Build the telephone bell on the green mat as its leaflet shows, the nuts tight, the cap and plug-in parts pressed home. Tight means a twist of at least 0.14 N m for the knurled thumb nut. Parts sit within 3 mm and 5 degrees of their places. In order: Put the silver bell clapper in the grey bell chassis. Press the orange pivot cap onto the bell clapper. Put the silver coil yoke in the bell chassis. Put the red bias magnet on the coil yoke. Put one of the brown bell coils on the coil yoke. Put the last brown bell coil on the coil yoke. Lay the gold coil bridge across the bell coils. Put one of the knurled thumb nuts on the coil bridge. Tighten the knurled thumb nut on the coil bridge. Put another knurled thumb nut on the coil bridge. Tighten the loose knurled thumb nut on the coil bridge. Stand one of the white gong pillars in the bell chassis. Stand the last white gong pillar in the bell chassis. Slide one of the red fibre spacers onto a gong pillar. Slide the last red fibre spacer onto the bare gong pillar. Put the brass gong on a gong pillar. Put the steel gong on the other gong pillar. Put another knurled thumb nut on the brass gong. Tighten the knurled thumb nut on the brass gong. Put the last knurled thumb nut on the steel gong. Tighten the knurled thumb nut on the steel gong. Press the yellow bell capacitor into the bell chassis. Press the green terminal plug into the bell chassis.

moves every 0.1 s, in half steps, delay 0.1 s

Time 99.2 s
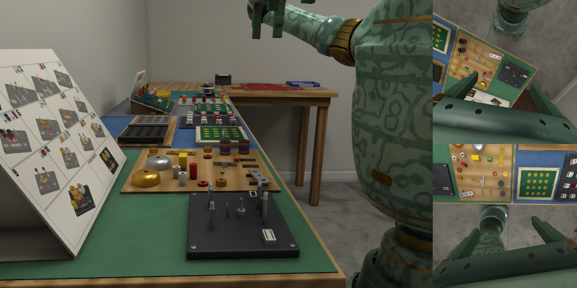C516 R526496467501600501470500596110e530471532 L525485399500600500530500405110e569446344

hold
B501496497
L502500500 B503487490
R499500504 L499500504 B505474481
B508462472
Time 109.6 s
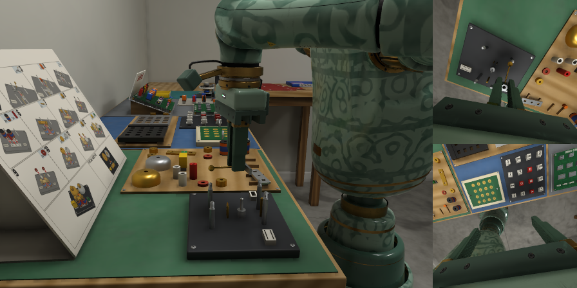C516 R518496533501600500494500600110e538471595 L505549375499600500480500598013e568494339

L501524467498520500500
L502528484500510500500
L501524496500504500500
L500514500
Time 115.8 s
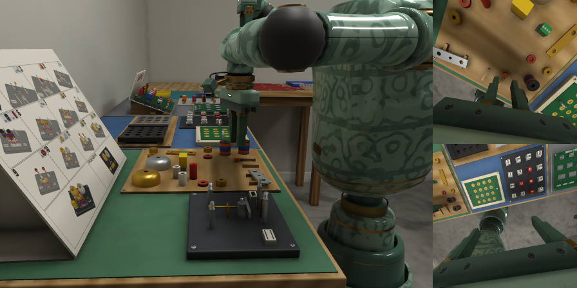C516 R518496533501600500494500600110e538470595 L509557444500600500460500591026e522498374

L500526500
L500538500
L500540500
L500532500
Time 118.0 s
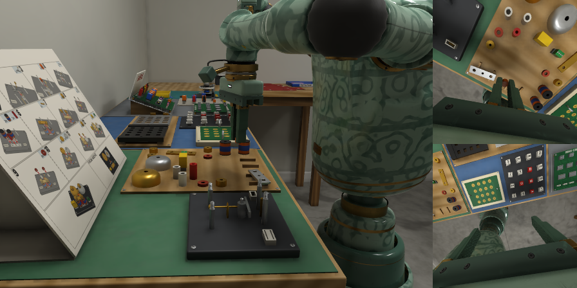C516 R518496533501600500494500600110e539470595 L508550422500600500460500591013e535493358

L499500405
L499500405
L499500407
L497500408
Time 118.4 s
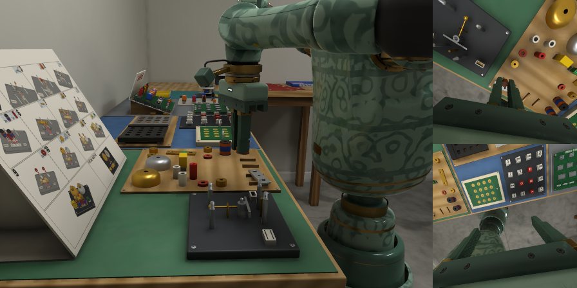C516 R518496533501600500494500600110e539470595 L508550399500600500460500591013e555493344

L497500406498502500500
L499498405
L499500409
L499512421
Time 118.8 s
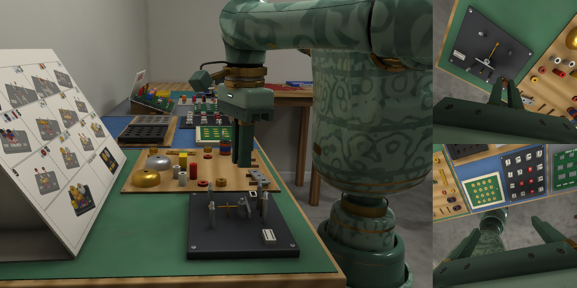C516 R518496533501600500494500600110e539470595 L507550381500600500460500592013e565494340

L499524439
L499528464
L500522484
L501512496
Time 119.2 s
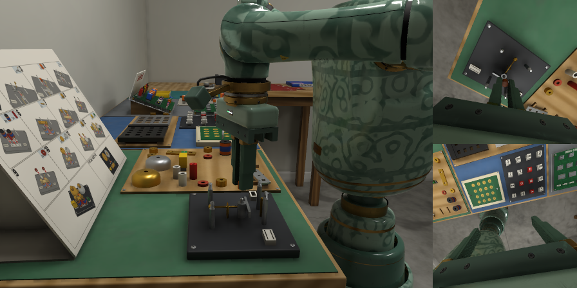C516 R518496533501600500494500600110e539470595 L507554370500600500460501592013e571495338

L500504500
hold
L500500500
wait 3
L502502502
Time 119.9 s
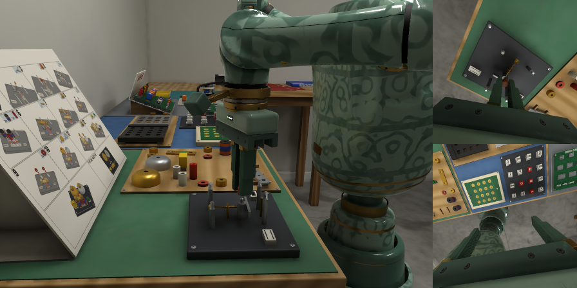C516 R518496533501600500494500600110e538470595 L507556370500600499460501592013e571496338

L500504502
L500506500
L500508500
L502510500
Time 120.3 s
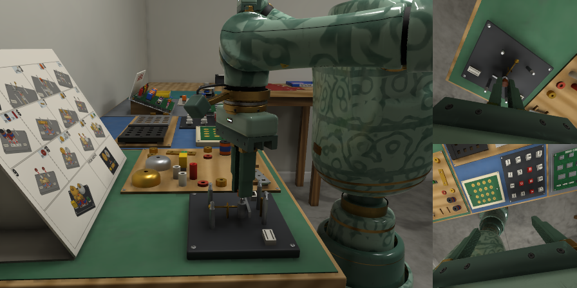C516 R518496533501600500494500600110e538470595 L507557370500600499460501592013e571496338

L502508500
hold
hold
hold
L500502500
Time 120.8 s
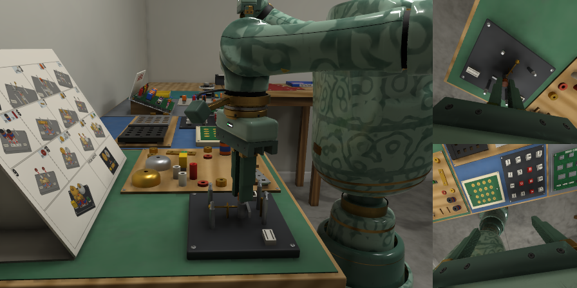C516 R518496533501600500494500600110e538470595 L507558370500600499460501592013e571497338

L500506500
L500508500
L500510500
L502514500
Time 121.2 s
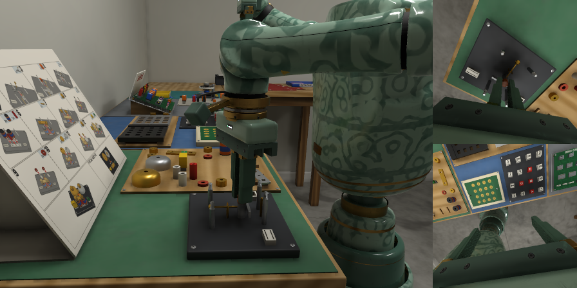C516 R518496533501600500494500600110e538470595 L507559370500600499460501592013e571497338

L502518500
L502522500
L502524500
L502526500
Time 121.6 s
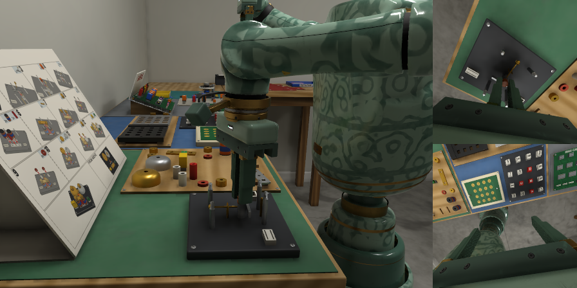C516 R518496533501600500494500600110e538470595 L507559370499600499460501592013e571497338

L498502498500500500500
L500502500
hold
hold
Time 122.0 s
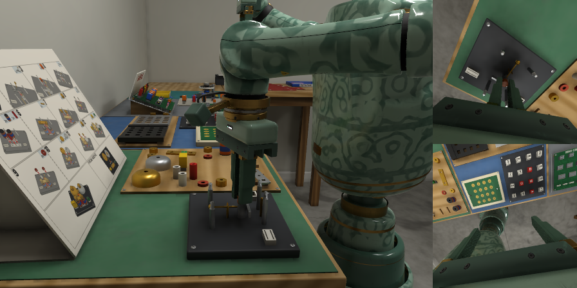C516 R518496533501600500494500600110e538471595 L507559370499600499460501592013e571497338

hold
hold
L500500500
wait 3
L500500500500500500510
L500500500500500500508
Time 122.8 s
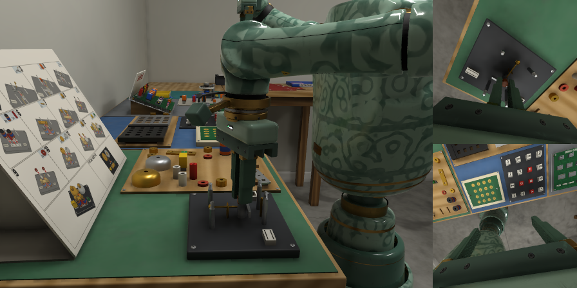C516 R518496533501600500494500600110e539470595 L507559370500600499460501592014e571497338

hold
hold
hold
L502490500
L502476502502500500500
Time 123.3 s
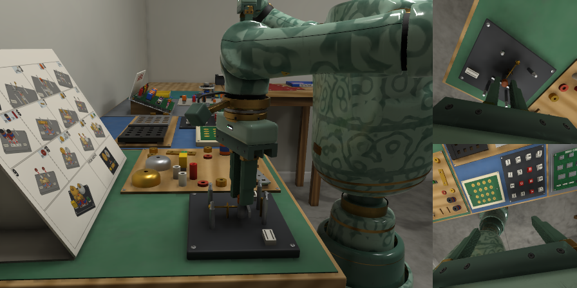C516 R518496533501600500494500600110e538470595 L507559370499600499460501592021e571497338

L503462506
L504456514500502498500
L509466535500504498500
L516484558500508500540
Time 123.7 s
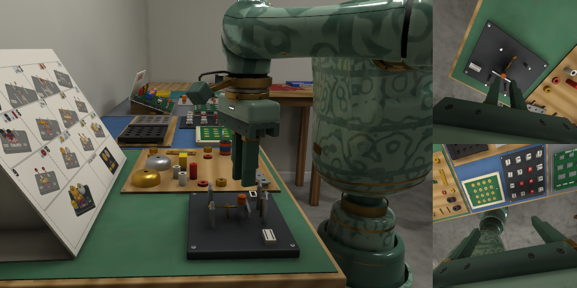C516 R518496533501600500494500600110e538470595 L507551372500600500461500592021e571496338

L523496578500510500540
L525498589500510500540
L525498593502510500527
L528500595502510498500
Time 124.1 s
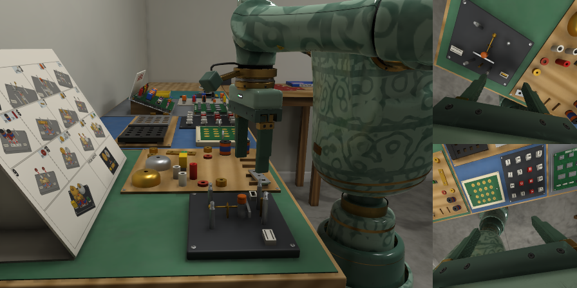C516 R518496533501600500494500600110e538470595 L513550392500600499469500595088e564495341

L527510593502510498500
L525522587502510500500e441504527
L519528566502508500500
L512528541
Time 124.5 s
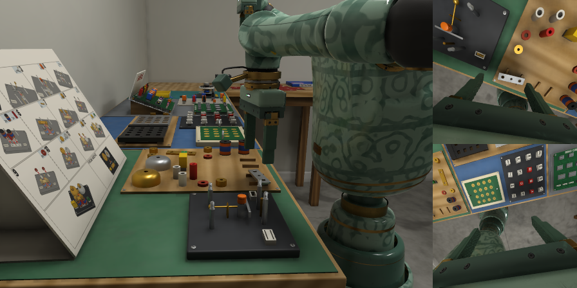C516 R518496533501600500494500600110e538470595 L517553408500600500475500597088e554496345

L507520521502502500500
L503510510
L503504504
hold
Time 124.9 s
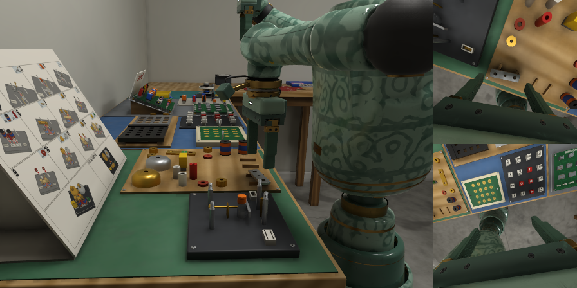C516 R518496533501600500494500600110e538470595 L519557413500600500476500597088e549497347

hold
L500510500
L500522502498502500500
L500532500
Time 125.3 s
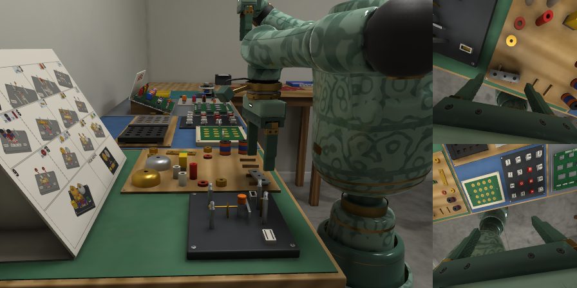C516 R518496533501600500494500600110e539470595 L519559413500600500476500597088e549498347

L500536500
L500530500
L502518500
hold
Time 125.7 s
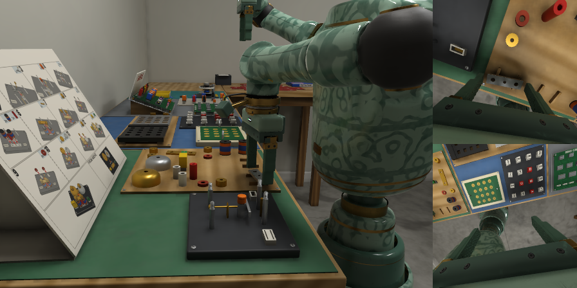C516 R518496533501600500494500600110e539470595 L519565413501600500477500597088e548501348

hold
L500500500500498500483
hold
L500498500500500500500
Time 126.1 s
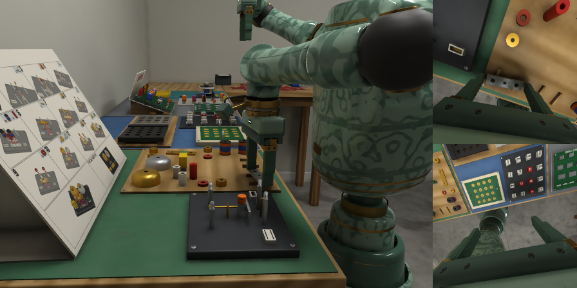C516 R518496533501600500494500600110e539470595 L519566413501600500476500597075e548502348

hold
hold
L502500500500500500495
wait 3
L499484494
L499468482500502500500
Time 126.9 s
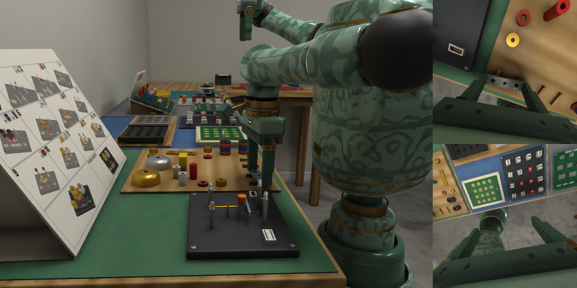C516 R518496533501600500494500600110e538470595 L519566413501600500477501597075e549501348

L496452460500506500500
L495440436500508500500
L494442418500510500500
L493452410500512500500
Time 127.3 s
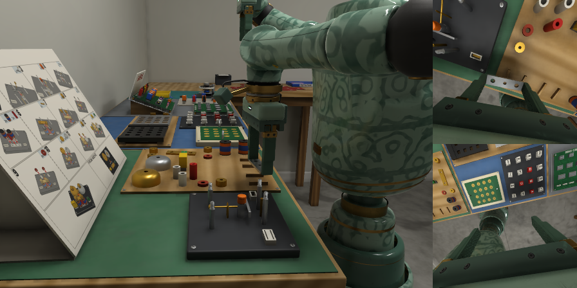C516 R518496533501600500494500600110e539470595 L517555402500600500481500598075e560496342

L493472406500512500500
L491490406498510500500
L491498408498510500500
L494502418498510500500
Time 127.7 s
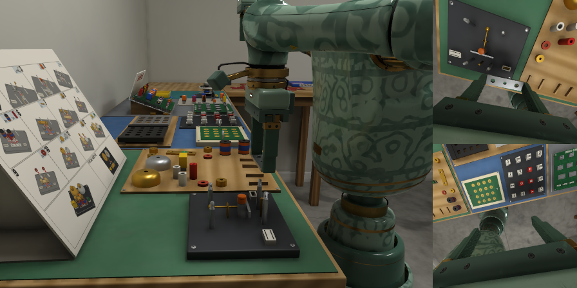C516 R518496533501600500494500600110e539470595 L516550382500600501489500599075e574495338

L496504442498508500500
L497506466
L497506482
hold
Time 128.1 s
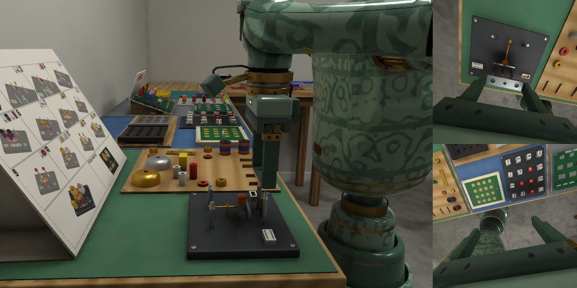C516 R518496533501600500494500600110e539470595 L515551371500600500494500600075e578496337

L502500498
hold
hold
hold
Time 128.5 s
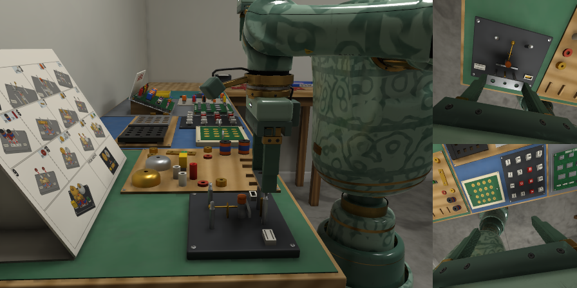C516 R518496533501600500494500600110e538470595 L515551370500600500494500600075e579496337

L500502502
L500506502
L500510500
L500516500
L500520500
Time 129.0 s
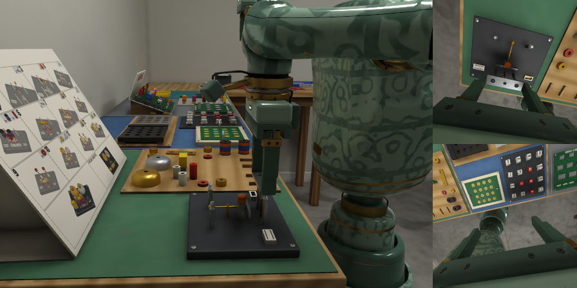C516 R518496533501600500494500600110e538470595 L514553370500600500494500600075e578496337

L502520500
L502526500
L500536500
L500538500
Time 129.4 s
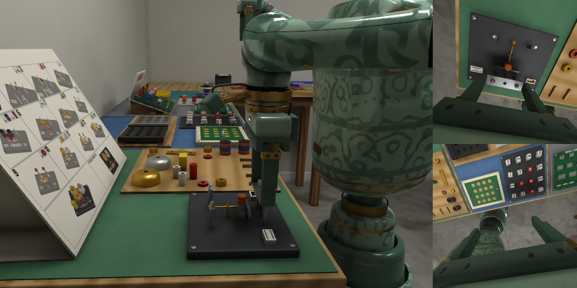C516 R518496533501600500494500600110e539470595 L515559371501600500494500600075e578497337

L502536500
L502526500
L500516500
hold
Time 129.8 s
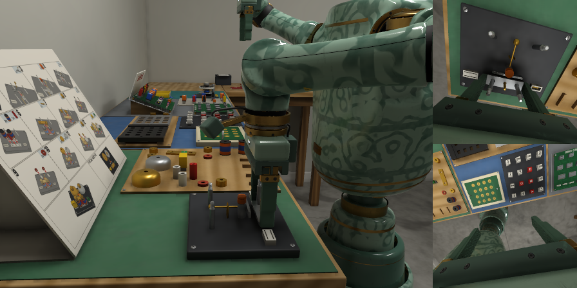C516 R518496533501600500494500600110e539470595 L515566370500600500494500600075e577499337

hold
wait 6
L500500500500500500510
L500500500500500500508
hold
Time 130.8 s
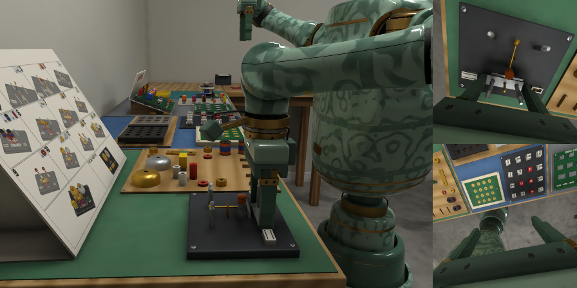C516 R518496533501600500494500600110e538470595 L514566370500600500494500600084e577499337

hold
L502492500
L502476502
L502458502
